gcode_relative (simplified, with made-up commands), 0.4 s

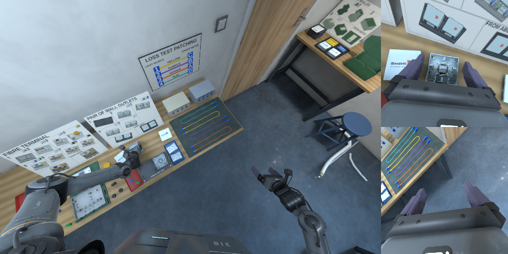R 291 -392 220, 63 12 -77, 3 -99 -14, 94. L 390 437 56, 53 45 -71, 65 -76 0, 94. Base. Camera 216 5 994, 36 3 -93, 8 -100 0

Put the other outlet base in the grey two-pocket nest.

T2 G91 G1 X-0.3 Y-1.8 Z-23.8
